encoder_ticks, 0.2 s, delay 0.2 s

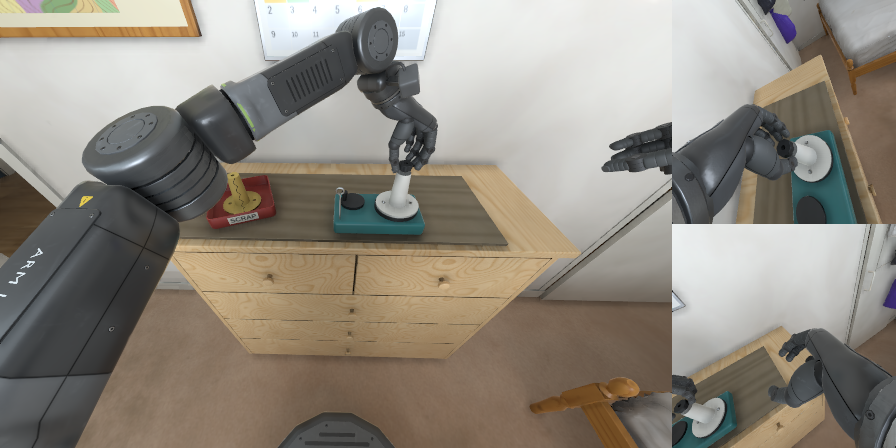R joints 118 94 -69 124 -100 75 -84, 435 -391 251, 57 51 -64, 67 -74 0, 50, tips 15 14 124, 24 79 125, 6 79 125, -10 40 66, -21 39 59. L joints 113 -2 -81 50 108 -71 -18, 563 -141 168, 0 -1 -100, -31 95 0, 34, tips 15 -23 125, 21 -70 126, 4 -72 125, -13 -68 122, -28 -70 110. Torso joints 209. Base. Camera 143 -2 399, 72 1 -69, 1 -100 0
3391,3119,1260,3458,912,2902,1096,50,15,14,124,24,79,125,6,79,125,-10,40,66,-21,39,59,3332,2024,1130,2619,3278,1242,1848,34,15,-23,125,21,-70,126,4,-72,125,-13,-68,122,-28,-70,110,209,0,0,2048

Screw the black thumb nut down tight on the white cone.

3391,3119,1260,3458,911,2902,1096,50,15,14,124,24,80,125,6,79,125,-10,40,65,-21,39,59,3331,2027,1130,2615,3276,1242,1844,37,15,-20,125,21,-73,126,4,-73,125,-13,-72,122,-28,-75,109,209,0,0,2048
